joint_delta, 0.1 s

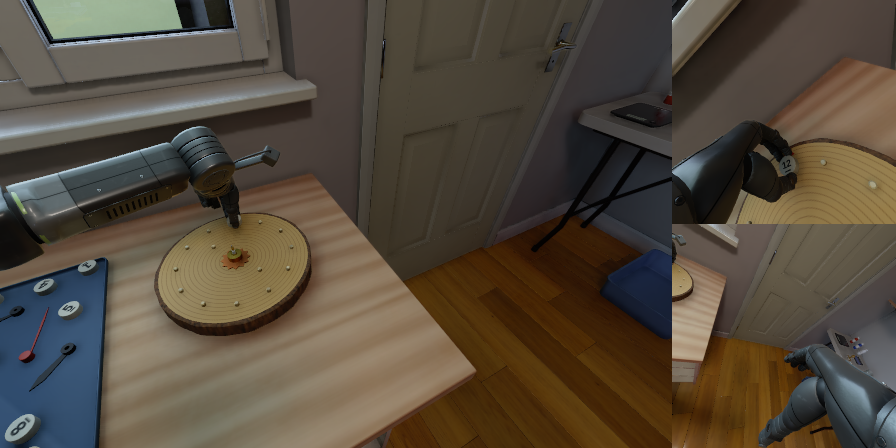R joints 169 81 -89 114 -72 115 -142, 300 -379 361, 1 0 -100, 100 0 1, 96, tips 15 -12 123, 21 106 124, 4 106 125, -13 107 122, -28 104 102. L joints 105 38 -95 80 58 -75 73, 677 253 49, 0 0 -100, -90 -43 0, 23, tips 15 -28 124, 23 -66 125, 5 -66 125, -10 -42 56, -22 -42 51. Torso joints 158. Base. Head 3 29. Camera 187 4 463, 75 5 -65, 5 -100 -1

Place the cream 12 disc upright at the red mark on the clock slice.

R499499499500499499500500 L491499499498494506504485t502482495i499510497m500509497r500500500l500500500 B500500500 E500500
